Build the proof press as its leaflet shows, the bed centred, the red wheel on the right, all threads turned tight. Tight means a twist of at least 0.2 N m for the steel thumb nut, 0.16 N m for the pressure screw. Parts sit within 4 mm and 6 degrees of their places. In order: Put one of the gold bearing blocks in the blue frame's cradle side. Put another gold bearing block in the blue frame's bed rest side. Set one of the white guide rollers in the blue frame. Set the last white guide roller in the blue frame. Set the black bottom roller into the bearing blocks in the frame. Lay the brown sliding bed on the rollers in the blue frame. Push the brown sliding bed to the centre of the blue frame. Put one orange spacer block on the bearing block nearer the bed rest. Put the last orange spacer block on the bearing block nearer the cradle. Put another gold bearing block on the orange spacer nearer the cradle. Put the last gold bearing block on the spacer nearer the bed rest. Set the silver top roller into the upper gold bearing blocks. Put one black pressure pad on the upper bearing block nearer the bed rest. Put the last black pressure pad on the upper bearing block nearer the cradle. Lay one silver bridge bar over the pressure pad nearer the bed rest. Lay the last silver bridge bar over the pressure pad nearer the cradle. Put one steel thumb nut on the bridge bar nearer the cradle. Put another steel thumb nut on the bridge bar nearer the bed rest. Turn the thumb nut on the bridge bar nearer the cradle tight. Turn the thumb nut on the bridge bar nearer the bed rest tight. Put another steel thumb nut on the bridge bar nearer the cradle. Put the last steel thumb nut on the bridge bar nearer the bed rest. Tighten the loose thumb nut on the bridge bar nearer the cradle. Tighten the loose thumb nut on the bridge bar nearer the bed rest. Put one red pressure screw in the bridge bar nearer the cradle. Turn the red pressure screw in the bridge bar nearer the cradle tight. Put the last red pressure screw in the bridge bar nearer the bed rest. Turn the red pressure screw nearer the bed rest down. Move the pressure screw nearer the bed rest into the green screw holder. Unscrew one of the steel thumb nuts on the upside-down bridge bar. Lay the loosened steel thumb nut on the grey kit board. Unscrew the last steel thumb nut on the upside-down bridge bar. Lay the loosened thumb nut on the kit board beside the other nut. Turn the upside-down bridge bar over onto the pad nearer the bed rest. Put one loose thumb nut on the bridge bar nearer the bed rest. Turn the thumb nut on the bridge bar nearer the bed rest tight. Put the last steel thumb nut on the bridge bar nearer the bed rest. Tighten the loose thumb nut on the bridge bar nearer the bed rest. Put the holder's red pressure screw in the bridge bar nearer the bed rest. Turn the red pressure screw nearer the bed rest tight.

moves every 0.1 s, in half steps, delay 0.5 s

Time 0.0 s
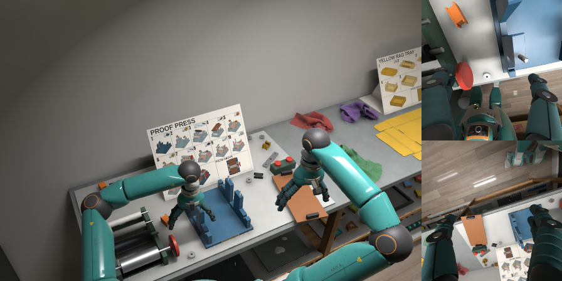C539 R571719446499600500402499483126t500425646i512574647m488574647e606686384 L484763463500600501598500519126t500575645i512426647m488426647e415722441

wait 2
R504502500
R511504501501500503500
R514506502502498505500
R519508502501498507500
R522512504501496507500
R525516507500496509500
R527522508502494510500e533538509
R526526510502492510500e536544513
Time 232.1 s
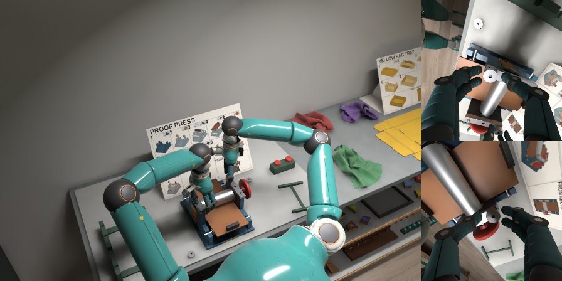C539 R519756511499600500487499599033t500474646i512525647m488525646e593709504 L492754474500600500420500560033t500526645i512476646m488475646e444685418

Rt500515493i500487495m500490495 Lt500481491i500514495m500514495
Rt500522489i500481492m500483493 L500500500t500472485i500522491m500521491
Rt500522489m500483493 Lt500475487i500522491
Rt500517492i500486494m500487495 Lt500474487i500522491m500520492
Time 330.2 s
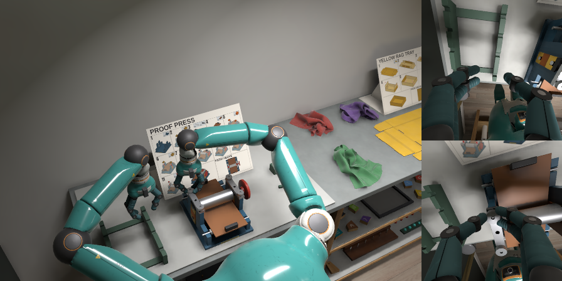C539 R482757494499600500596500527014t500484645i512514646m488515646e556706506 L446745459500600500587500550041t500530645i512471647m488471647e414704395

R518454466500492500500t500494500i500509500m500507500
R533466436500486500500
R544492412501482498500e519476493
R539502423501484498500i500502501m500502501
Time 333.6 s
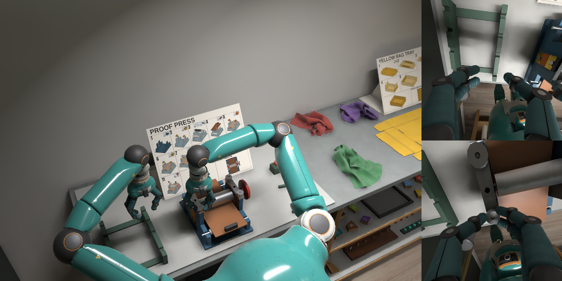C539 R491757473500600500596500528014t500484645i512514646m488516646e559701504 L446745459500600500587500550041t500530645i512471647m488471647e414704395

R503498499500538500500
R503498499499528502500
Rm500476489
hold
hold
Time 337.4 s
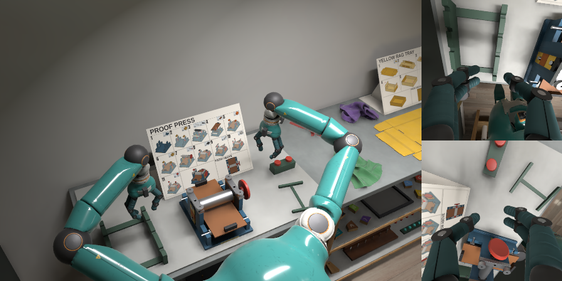C539 R560752543499600500573500432042t500470645i512529647m488529646e619712502 L446745459500600500587500550041t500530645i512471647m488471647e414704395

R500534500
hold
R498500499
hold
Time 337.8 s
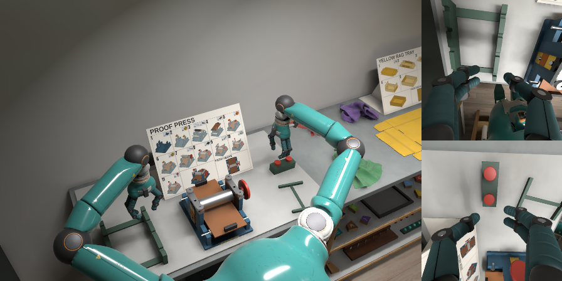C539 R573766557500600499549499413042t500470645i512529647m488529646e623716502 L446745459500600500587500550041t500530645i512471647m488471647e414704395

hold
hold
R503518508
R507536514499500502500t500504500i500496500m500496500e496500503
R506542512t500512500i500488500m500489500
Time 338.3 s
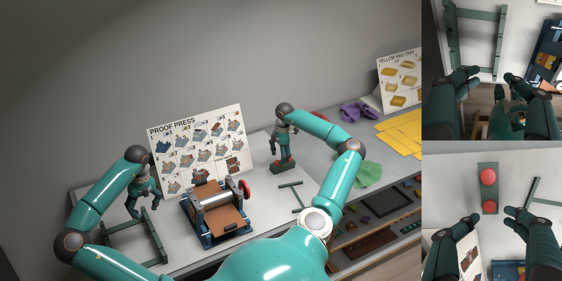C539 R573772557500600500545500411042t500470645i512529647m488529646e624718502 L446745459500600500587500550041t500530645i512471647m488471647e414704395

R502534505i500488500m500489500
R500520500t500511500i500489500m500489500
R500506500t500506498i500495499m500495499
Rt500516493i500488495m500488495
Rt500526486i500481491m500481491
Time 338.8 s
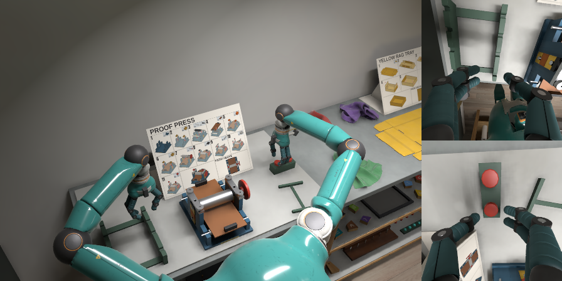C539 R574776558500600500545500411041t500471645i512529647m488528646e624718502 L446745459500600500587500550041t500530645i512471647m488471647e414704395

Ri500481492m500481492
Rt500527486i500479491m500478491
R501494498
R500464500
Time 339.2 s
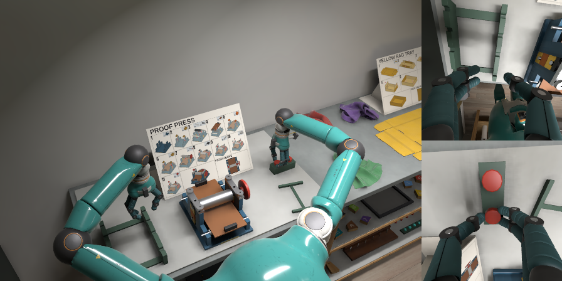C539 R574781559499600500545500411022t500480646i512519647m488519647e624719503 L446745459500600500587500550041t500530645i512471647m488471647e414704395

R498428499
R491402491500496500500
R478392481498490499500
R457402464499488497500
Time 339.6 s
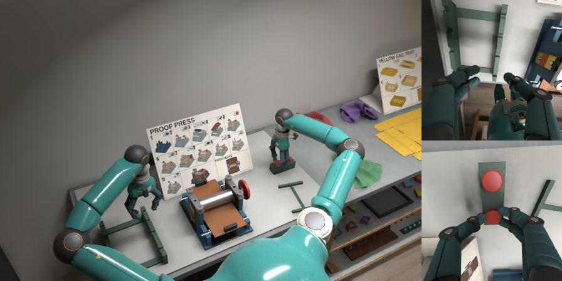C539 R574781559499600500545500411019t500482644i512518646m488519646e624719503 L446745459500600500587500550041t500530645i512471647m488471647e414704395

R439422447501488498500
R425446434500486500500e474472503
R417464428500488500500
R412472425500490500500
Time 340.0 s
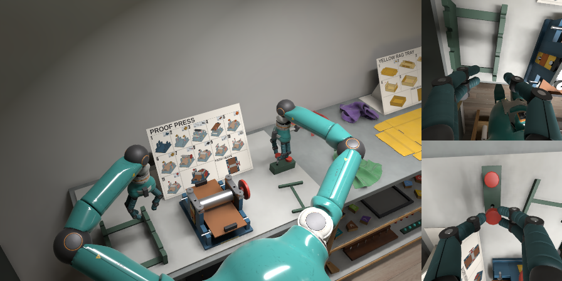C539 R573764558499600500547500412019t500482644i512518646m488519646e622715503 L446745459500600500587500550041t500530645i512471647m488471647e414704395

R410476424498488499500
R410478424498488499500
R412478425499490502500e443472508
R412478425499490502500e440470505
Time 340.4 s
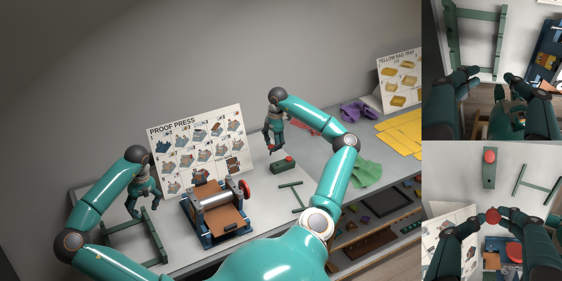C539 R561749547500600500555500416019t500482644i512518646m488519646e618711503 L446745459500600500587500550041t500530645i512471647m488471647e414704395

R412476425499488502500e429470504
R412478425498488499500e424472502
R412478425498490499500e419472497
R410476424499490502500e417470489
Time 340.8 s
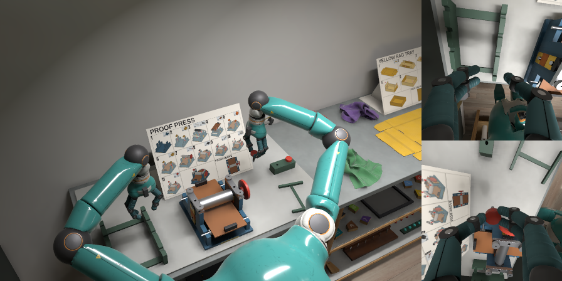C539 R541744530501600500562499422019t500482644i512518646m488519646e608706506 L446745459500600500587500550041t500530645i512471647m488471647e414704395

R410478424499488502500
R412482425500488500500
R412490425500488500500
R417518432499488502500
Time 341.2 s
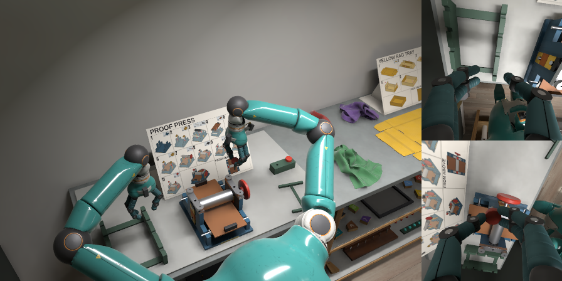C539 R521739514501600499568499427019t500482644i512518646m488519646e592700506 L446745459500600500587500550041t500530645i512471647m488471647e414704395

R432546443499486502500
R460558468499490502500
R485556489499494502500e490514506
R498534499
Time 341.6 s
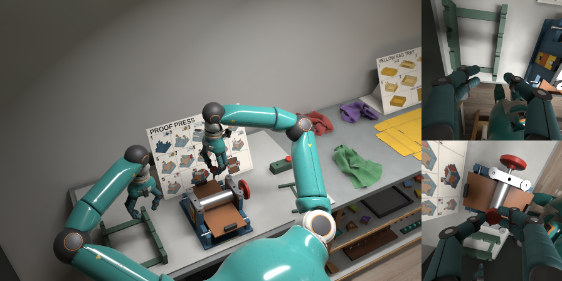C539 R501734497501600499574499433019t500482644i512518646m488519646e573694503 L446745459500600500587500550041t500530645i512471647m488471647e414704395

R502510501500500500500
hold
hold
R501506498
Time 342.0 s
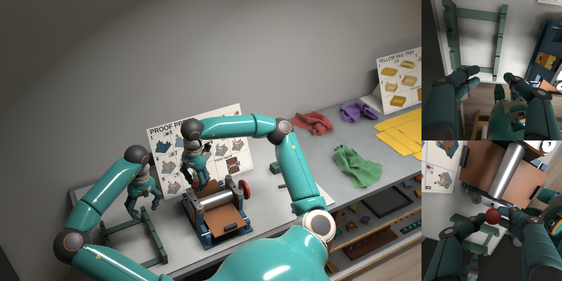C539 R486742485501600499580499440019t500482644i512518646m488519646e558695501 L446745459500600500587500550041t500530645i512471647m488471647e414704395

R499512497
R498512499
R500510500
R500510500
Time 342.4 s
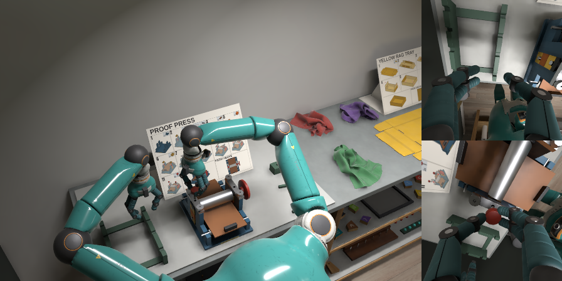C539 R486746484500600499581499441019t500482644i512518646m488519646e559696501 L446745459500600500587500550041t500530645i512471647m488471647e414704395

R500510500
R500510500500498500500
R500510500
hold
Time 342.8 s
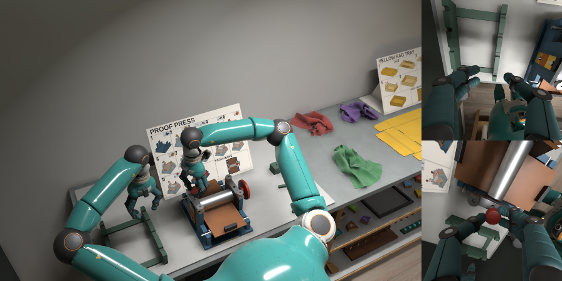C539 R486748484500600499581499441019t500482644i512518646m488519646e558697502 L446745459500600500587500550041t500530645i512471647m488471647e414704395

R499504497
hold
hold
Rt500514494i500489496m500488496
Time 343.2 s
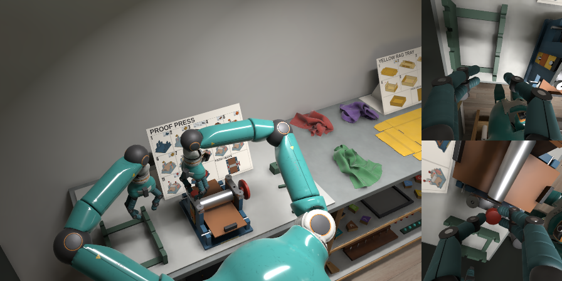C539 R486750484500600499581499441019t500482644i512518646m488519646e558698502 L446745459500600500587500550041t500530645i512471647m488471647e414704395

R499502497t500499500i500499500m500499500
Rt500499500i500501500m500501500
Rt500498500i500503500m500503500
Rt500497500i500504500m500504500
Rm500504500
Rt500498500i500503500m500502500
Rt500498500m500501500
Rt500498500i500502500m500501500
Rt500498500
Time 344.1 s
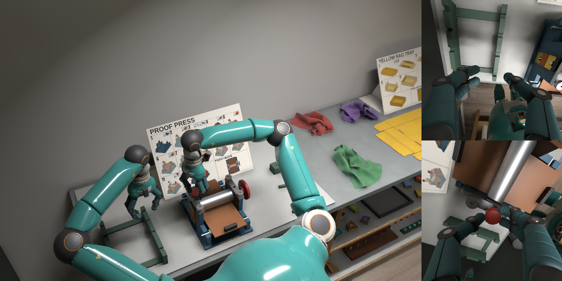C539 R486751484500600499581499442023t500480645i512520646m488520646e558698502 L446745459500600500587500550041t500530645i512471647m488471647e414704395

hold
Rt500498500
hold
R505482504500496500500 L508500506500482500500
R511450510500486500500 L522498515500448500500
R535442525500472500500t500496500i500505500m500505500 L534496521500424500500
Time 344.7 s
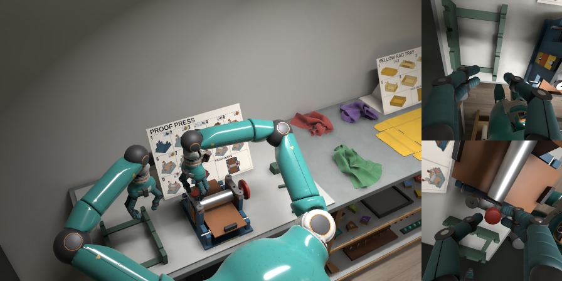C539 R486751484500600499581499442032t500475645i512524646m488524646e558698502 L446745459500600500587500550041t500530645i512471647m488471647e414704395

R565460550500460500500 L539494521500418500500e522476524
R586486567500456500500i500504500 L538494522500418500500e525474523
R590506571500460500500 L537494524500418500500e525476523
R590518571500462500500 L538496522500418500500e526476524
R590520571501462498500 L536496522500418500500
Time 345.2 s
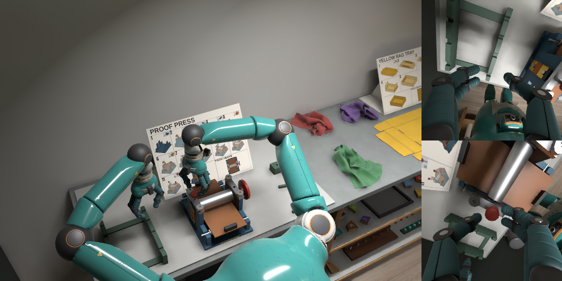C539 R488744485500600499585499448034t500474645i512525646m488524646e559697502 L449745461500600500571500570042t500530645i512471647m488471647e416703397

R590520571501462498500 L536496522500418500500
R589520569501464498500 L536496522500418500500
R589520569500464500500e580524494 L536496522500418500500
R588518571500462500500e577520488 L536496522500418500500
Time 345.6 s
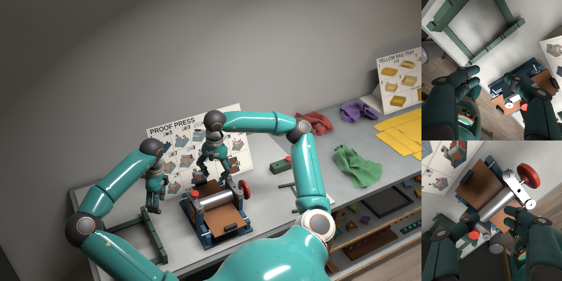C539 R506742500500600499597500477042t500470645i512529646m488529646e576700507 L458743466500600500516500599042t500530645i512471647m488471647e421698402

R588520571501462498500 L536494522500418500500
R590520571501464498500 L536496522500418500500
R590520571500464500500 L535496523500418500500e530490525
R588520571500462500500 L536496522500418500500e530492525
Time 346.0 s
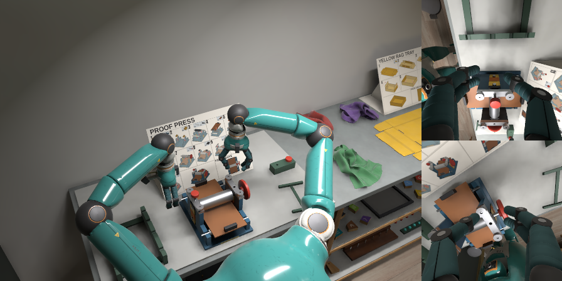C539 R527746516500600499600500505042t500470645i512529646m488529646e596707509 L466743471500600500455500589042t500530645i512471647m488471647e427693407

R587520570501462498500 L536496522499418502500e527498526
R589520569501464498500 L536494522499418502500e531494523
R588522571500462500500 L533502520500424500500
R588524571502460501500 L527512517502438501500
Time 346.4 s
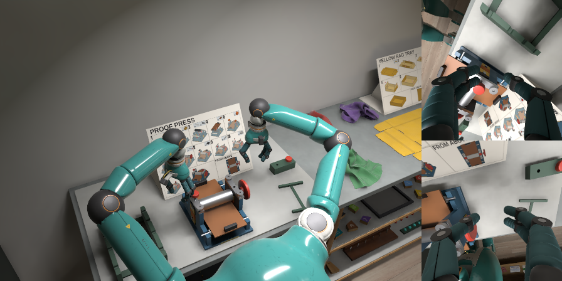C539 R547751532500600499595500532042t500470645i512529646m488529646e612712507 L474741476500600500411500546042t500530645i512471647m488471647e434688412

R584536566502460501500 L517514510502458501500
R576552560501458498500
R555560544501464498500 L502502501501496498500
R526558521502478501500
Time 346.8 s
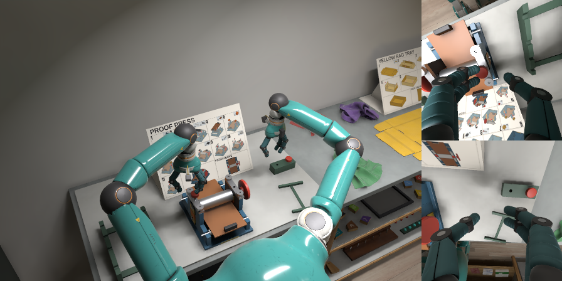C539 R567755547501600499582500557042t500470645i512529646m488529646e622716503 L482740481500600500401500486042t500530645i512471647m488471647e441687418

R507542508502490501500
R502520501
hold
hold
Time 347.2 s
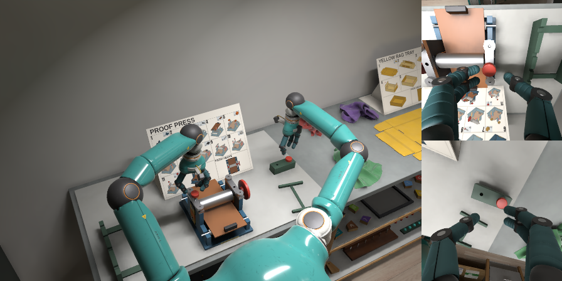C539 R586767562501600499559501581042t500470645i512529646m488529646e626720501 L485743483500600501408500461042t500530645i512471647m488471647e445686420

hold
R500516509500498500500 L502514501497500501500
R500534513t500503500i500496500m500497500 L506526501t500496500i500504500m500504500
R499540511t500511500i500488500m500489500 L506530501t500488500i500512500m500512500
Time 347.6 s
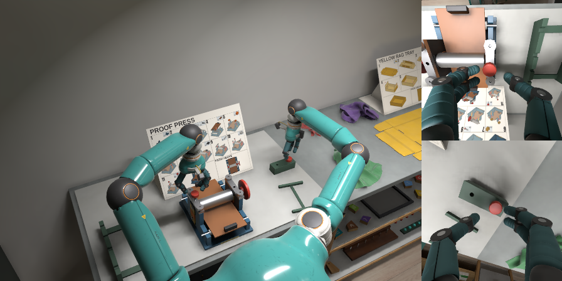C539 R587772563500600500555500583042t500470645i512529646m488529646e627721501 L485743483500600501408500461042t500530645i512471647m488471647e445686420

R500534504m500489500 L500524500i500512500m500512500
R500518500t500511500i500489500m500489500 L498512499t500489500i500511500m500511500
Rt500502499i500497499m500498499 Lt500494498i500505498m500505498
Rt500512495i500491496m500490496 L500502500t500484493i500512495m500512495
Rt500522490i500483493m500482493 Lt500475487i500519491m500520491
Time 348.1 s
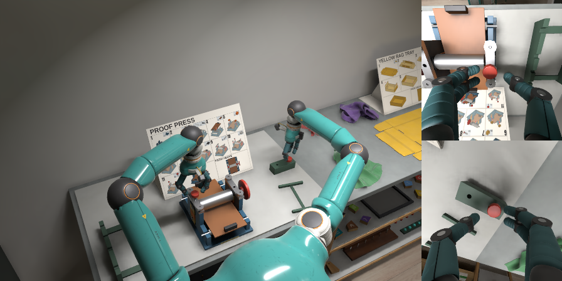C539 R587776564500600500554500584041t500470645i512529646m488529646e627722501 L486746483500600499408500461040t500529645i512472647m488472647e445687421

Rt500520491i500485494m500484494 Lt500475487i500520492
R500500500t500518493i500487496m500484495 Lt500475487i500520492m500520492
R500494500 Lt500473486i500522491m500522491
R500464500e496486498
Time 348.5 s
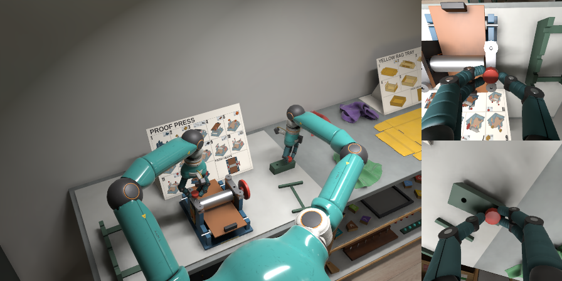C539 R587780565500600500555500584022t500480645i512518647m488520647e627723502 L486748483500600500408500461021t500520646i512481647m488481647e445687422

R497430496500496500500i500487495
R484408482500474500500
R467406467500448500500t500519492i500486495m500483494
R448420447501438498500
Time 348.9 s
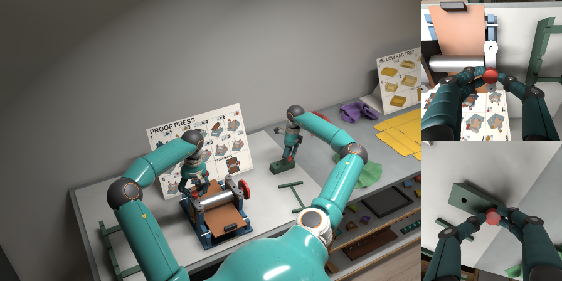C539 R587780565500600500555500584019t500482644i512516645m488519646e627723502 L486749483500600500408500461019t500518644i512482646m488482646e445688422

R433438431501438498500t500522489i500484493m500481492
R425452425498440499500t500524488i500482492m500479491
R424460422498442499500t500525487m500477490
R422462421500444500500e480482506
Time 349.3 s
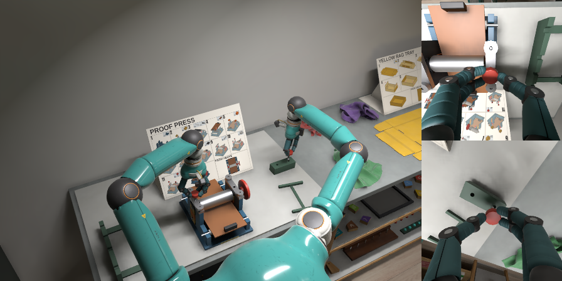C539 R584764562500600500542500591019t500482644i512516646m488519646e626719501 L486749483500600500408500461018t500518644i512482646m488482646e445688422

R422462421497444501500
R422464421497444501500
R422464421498444499500t500522489i500486495m500478491
R423462419500444500500t500520491i500489496m500480492
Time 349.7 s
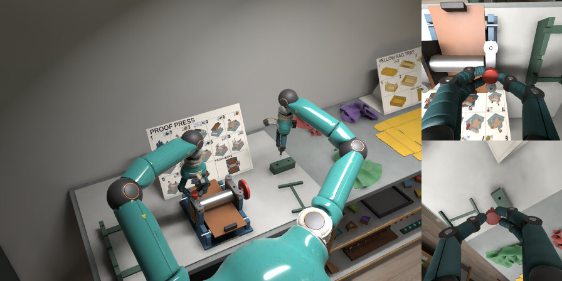C539 R571752549501600500502500600017t500483644i512514645m488519646e624717501 L486749483500600500408500461018t500518644i512482646m488482646e445688422

R420464420500442500500t500517493i500491497m500482494e440472514
R420468420498440499500
R422478421498438499500m500482493
R430506429498430499500
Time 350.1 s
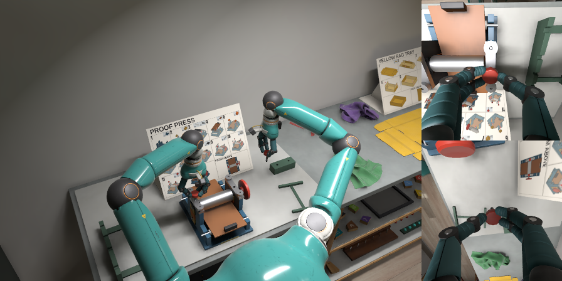C539 R554744531500600500459500591017t500483644i512514645m488519646e618713504 L486749483500600500408500461018t500518644i512482646m488482646e445688422

R440536441499428502500
R465552466499450502500e479518512
R489552490499476502500i500491497e501518507
R500534500498492499500e507510503
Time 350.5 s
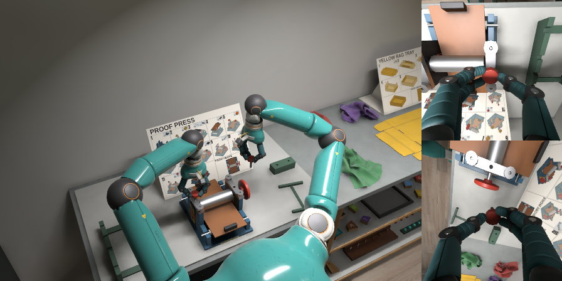C539 R536736513501600500424500564017t500483644i512514645m488520646e604708507 L486749483500600500408500461018t500518644i512482646m488482646e445688422

hold
R500500500
hold
R500500500501500503500
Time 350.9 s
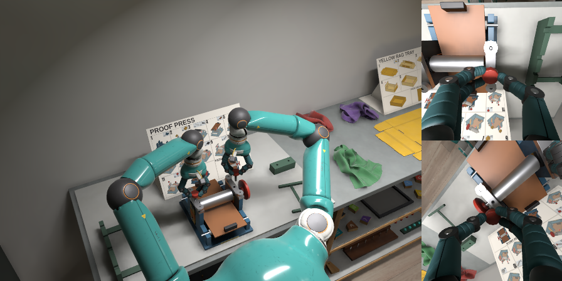C539 R523743501500600500402500520017t500482644i512514645m488520646e594710511 L486749483500600500408500461018t500518644i512482646m488482646e445688422

R501504498502500505500
R502510496501502507500
R501512498
R500512500499500502500t500518492m500481492
